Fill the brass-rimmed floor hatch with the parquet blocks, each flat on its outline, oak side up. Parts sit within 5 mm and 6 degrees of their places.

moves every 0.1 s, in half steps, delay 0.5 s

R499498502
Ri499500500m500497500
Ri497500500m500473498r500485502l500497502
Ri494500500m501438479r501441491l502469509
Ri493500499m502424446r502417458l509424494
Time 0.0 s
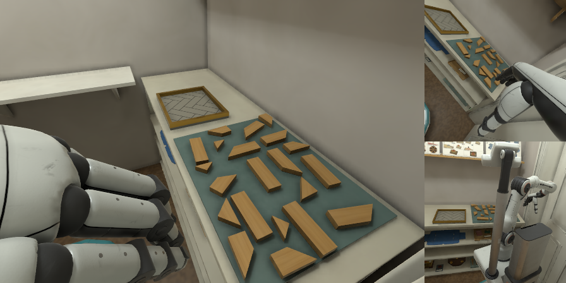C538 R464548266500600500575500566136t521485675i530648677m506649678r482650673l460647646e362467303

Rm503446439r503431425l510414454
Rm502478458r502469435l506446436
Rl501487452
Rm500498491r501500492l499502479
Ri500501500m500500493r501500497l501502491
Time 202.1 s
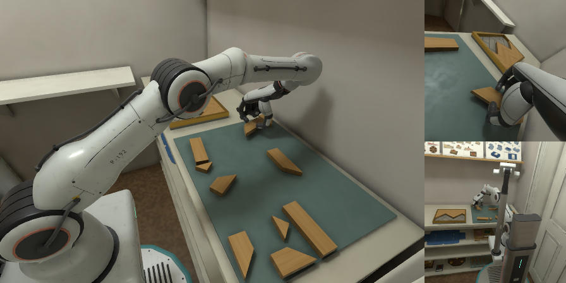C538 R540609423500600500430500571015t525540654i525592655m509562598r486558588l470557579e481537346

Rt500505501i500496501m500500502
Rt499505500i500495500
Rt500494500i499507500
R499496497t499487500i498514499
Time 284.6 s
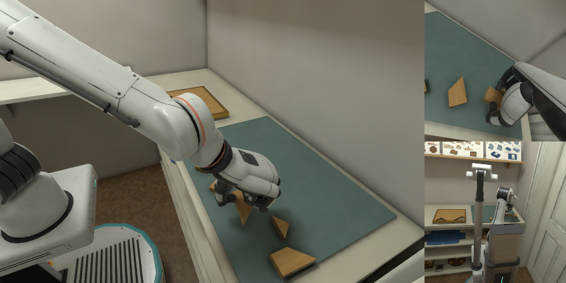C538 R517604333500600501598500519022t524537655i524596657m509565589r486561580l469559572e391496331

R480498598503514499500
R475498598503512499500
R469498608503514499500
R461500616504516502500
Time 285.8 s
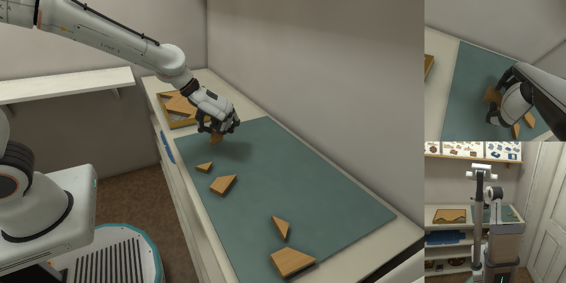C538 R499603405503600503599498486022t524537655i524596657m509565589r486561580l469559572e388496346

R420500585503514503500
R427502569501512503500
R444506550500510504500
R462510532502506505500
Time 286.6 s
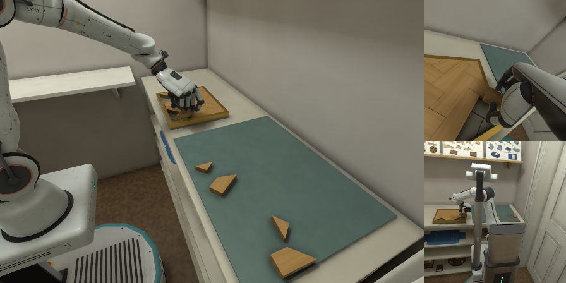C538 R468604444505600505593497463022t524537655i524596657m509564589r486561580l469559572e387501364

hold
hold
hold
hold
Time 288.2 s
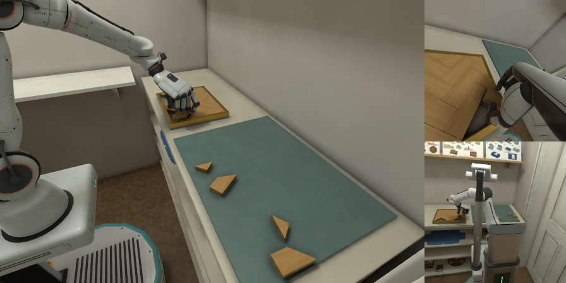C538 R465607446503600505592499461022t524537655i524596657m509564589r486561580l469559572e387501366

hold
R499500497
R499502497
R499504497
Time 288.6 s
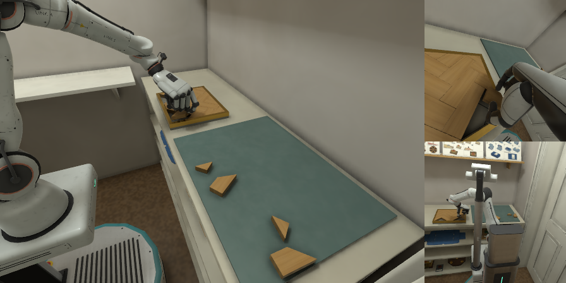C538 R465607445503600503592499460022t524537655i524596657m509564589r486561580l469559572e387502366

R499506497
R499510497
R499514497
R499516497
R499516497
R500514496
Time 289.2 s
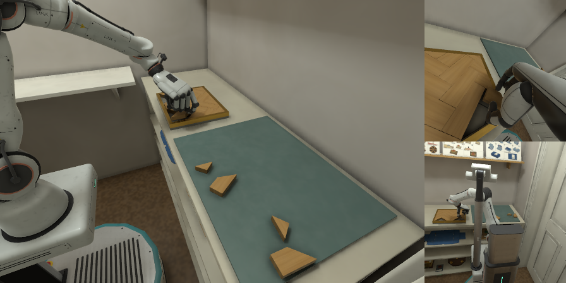C538 R465608445503600503592499460022t524537655i524596657m509564589r486561580l469559572e388502367

R502512494
Ri502488496
R504512495
hold
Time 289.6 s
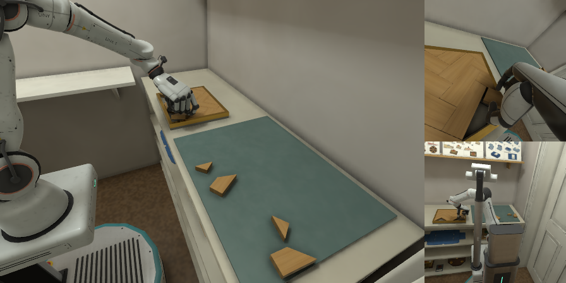C538 R465611445503600504592498460022t524537655i524595656m509564589r486561580l469559572e388502368

hold
hold
R502502494498500499500
R502492494
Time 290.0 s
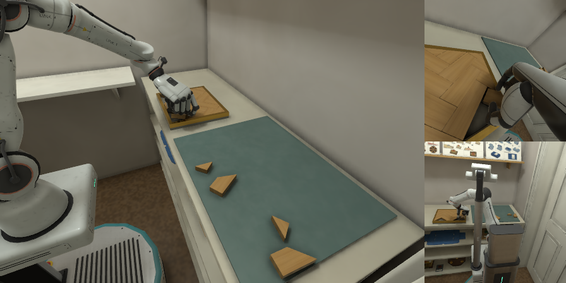C538 R465611445503600504592498460023t524536655i524595655m509564589r486561580l469559572e388502368

R502482496
R500474496t501516494
R499474497
R499480497
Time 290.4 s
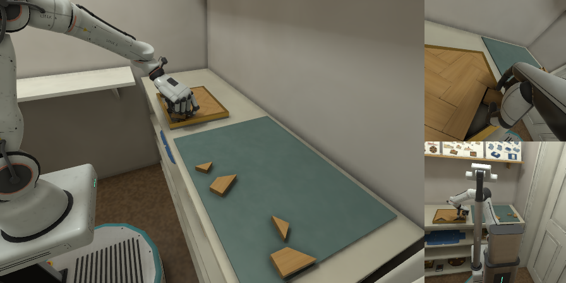C538 R465611445503600503592498460023t524535655i524594656m509564589r486561580l469559572e388503368

hold
hold
hold
R499498502502500501500
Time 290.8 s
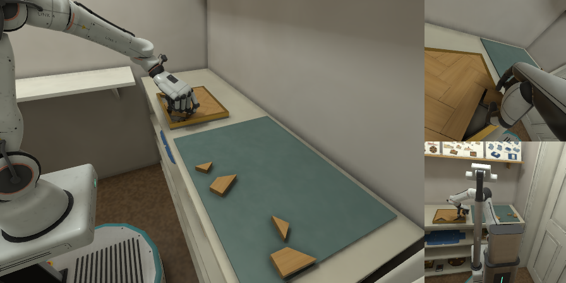C538 R465607445504600503592498460022t524537655i524595657m509564589r486561580l469559572e388502367

R498502504
R499506502503500499500
R498508499
R498510499
R498514499
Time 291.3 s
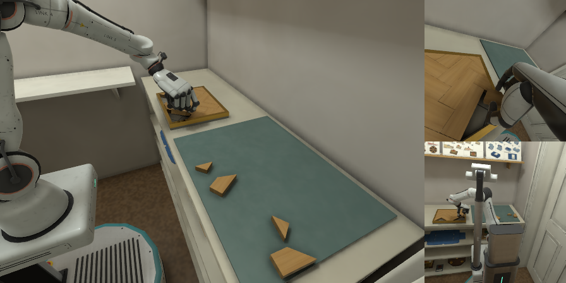C538 R465606445503600503592498460022t524537655i524595657m509564589r486561580l469559572e387502366

R499518497
R500518496
R502514496
R503510497
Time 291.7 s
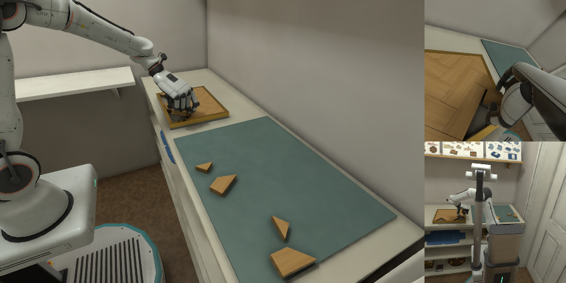C538 R465608446504600504592498460022t524537655i524595657m509564589r486561580l469559572e388502367

hold
R503508497
hold
hold
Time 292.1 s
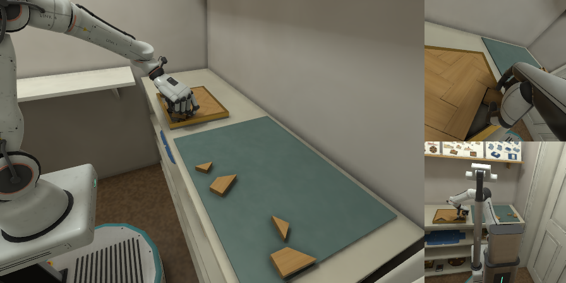C538 R465611446504600504592498460022t524536654i524595657m509564589r486561580l469559572e388502368

R503500497
R503492497
R502482496
R500472496
R499472497
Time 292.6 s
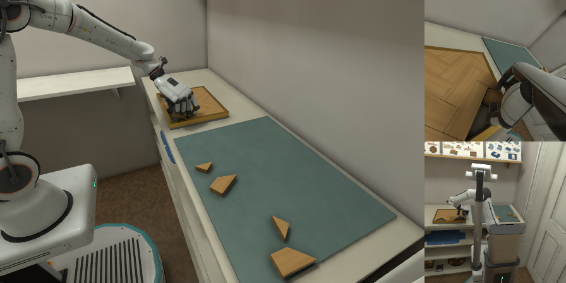C538 R465611446504600505592498460022t523536654i524595656m509564589r486561580l469559572e388503368

R499480497
hold
R501494498
hold
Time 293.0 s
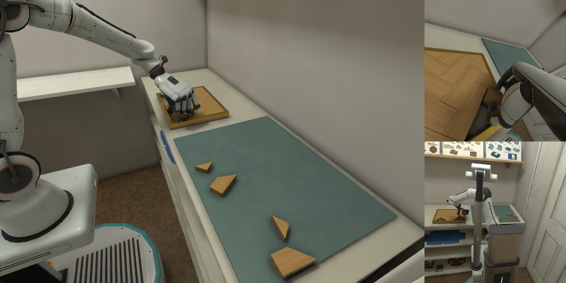C538 R466608446504600504592498460022t523537655i524595657m509564589r486561580l469559572e388502367

hold
R496500498495500502500
R494502499489500504500
R494506499491500505500
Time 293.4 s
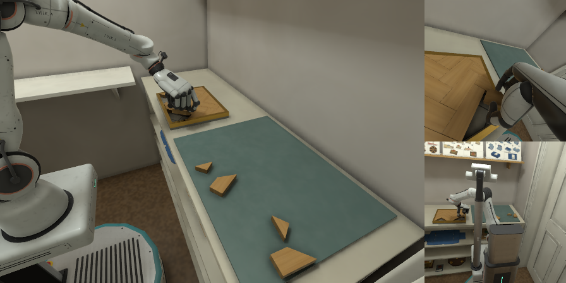C538 R466606446504600504592498460022t523537655i524595657m509564589r486561580l469559572e388502366

R496510498
R499512497499500502500
R499516497
R499520497
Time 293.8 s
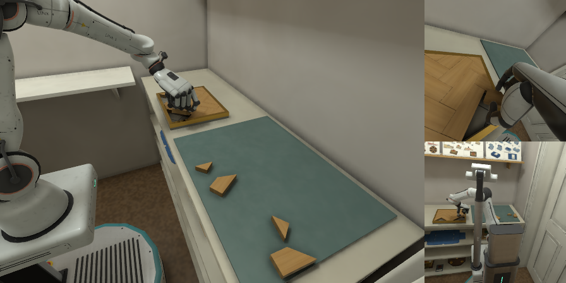C538 R465606446502600500592498460022t523537655i524595657m509564589r486561580l469559572e388502368

R499518497
R502512496
R503510497
R503510497
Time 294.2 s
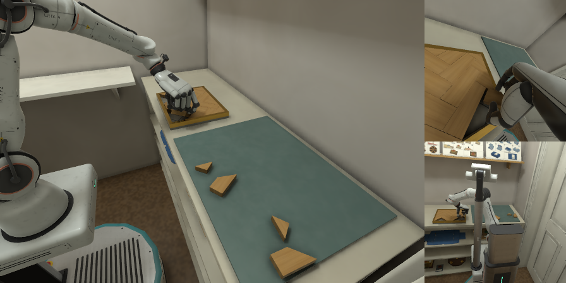C538 R465610446500600498592499460022t523537655i524595657m509564589r486561580l469559572e389504370

R503510497
R503510497
hold
hold
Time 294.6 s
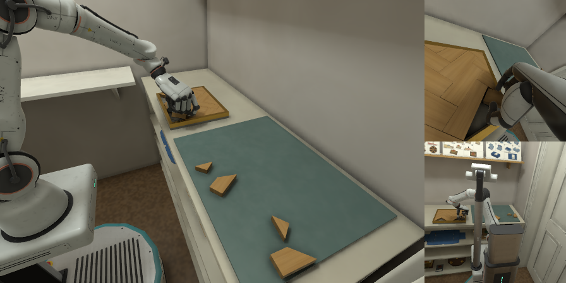C538 R465611446501600499592499460022t523536654i524595656m509564589r486561580l469559572e390504371

R506514496
R508518497
R506518496
Rt503512497i501492498
Rt501504499i500497499
Rt500499500i500501500
Rt500499500i500502500
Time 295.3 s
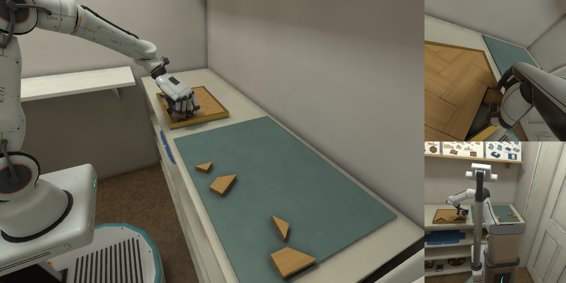C538 R465612446501600499592499460023t522535654i524594656m509564589r486561580l469559572e390504371

Rt500499501i500503501
Rt499498500i499502500
Ri499503501
Rt499499500
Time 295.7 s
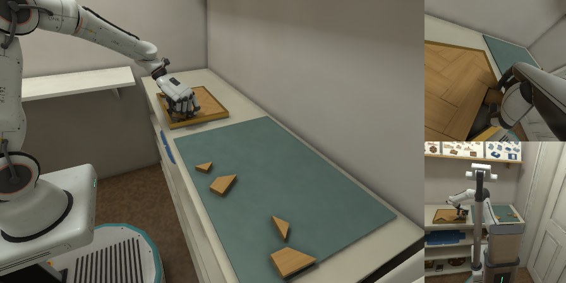C538 R466612446501600499592499460024t523534654i524594655m509564589r486561580l469559572e390504371

hold
R500496496i499503502
R500490496i499504502
R502482496
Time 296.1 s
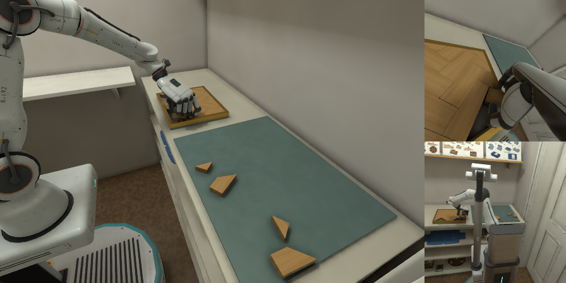C538 R466613446501600499592499460027t522532654i524596655m509564589r486561580l469559572e390505371

R503476497t501501500i500501500m500499503r500499502l500499502
R513476490500502500500t501502500m500499507r501496504l500498505
R529480478500506500500m500497511r501496506l500498504
R553488462500510500500m500498511r500498508l501498507
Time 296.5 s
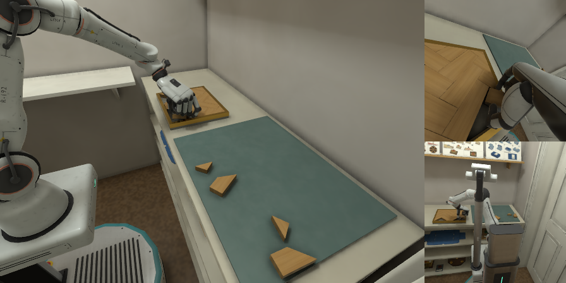C538 R466613445500600498592499460029t522531654i524599656m509564589r486561580l469559572e390504371

R570496449500512500500t501501501m500500508r499500507l501500505
R582500435500514500500m500500505r499499504l500501504
R591498424501516498500r500500503l500500502
R593498414501518498500r500500503l500500502
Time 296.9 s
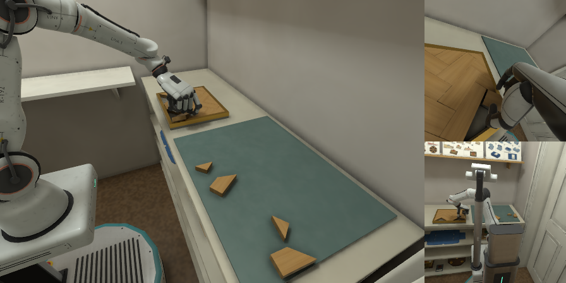C538 R469608443500600499591499458027t522533654i523600656m509563596r487557584l469557576e391504369

R587498413501518498500
R582498409499516497500r500500502l501499501
R581498402499516497500l501499501
R577498396499518497500
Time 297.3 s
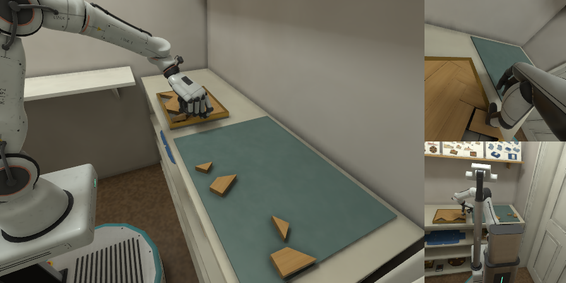C538 R484608432500600499587500450026t523533655i523600656m509562604r486557590l469557582e397505367

R574496393499518497500l501499501
R570498388499518497500
R564498386499518497500
R559498382499518497500
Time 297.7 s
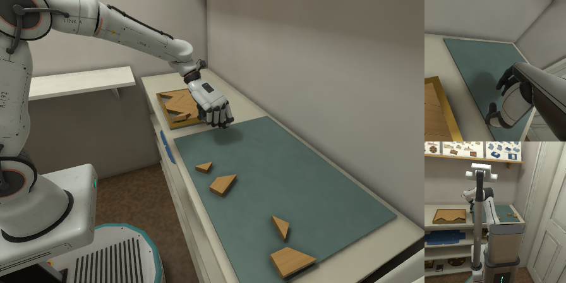C538 R506608411499600499579500439026t523534655i523600656m509561605r486557594l469556584e404506363

R555498378499518497500
R548500377499516497500
R545498376499516497500
R539498373499518497500
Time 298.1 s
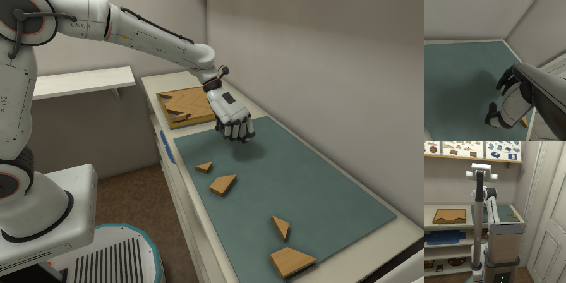C538 R519608390499600500571500430026t523534655i523600656m509561605r486557594l470555585e411507358

R533498368499518497500
R526498368499516497500
R521498365498518499500
R515498363498518499500
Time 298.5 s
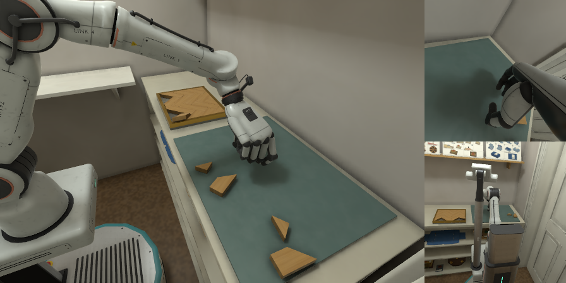C538 R533608360499600500561501421026t523534655i523600656m509561605r486557594l470555585e417508350

R511498363496518498500
R504498373496516498500
R500500389498514499500
R497502416498510499500
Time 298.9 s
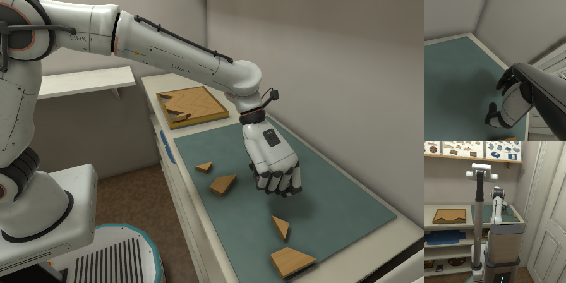C538 R539608335500600501551501414026t523534655i523600656m509561605r486557594l470555585e421510342

R495506446498506499500
R496506474496504498500
R496506494
R498506504
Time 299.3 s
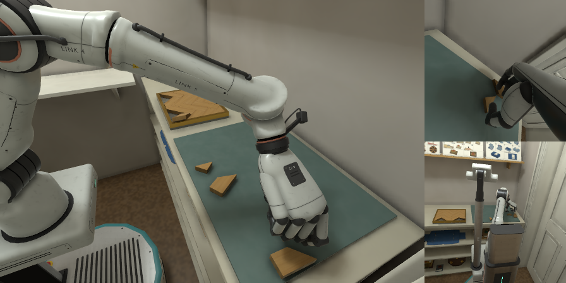C538 R541608307499600501540501408026t523534655i523600656m509561605r486557594l470555585e424511333

hold
R497500501
hold
hold
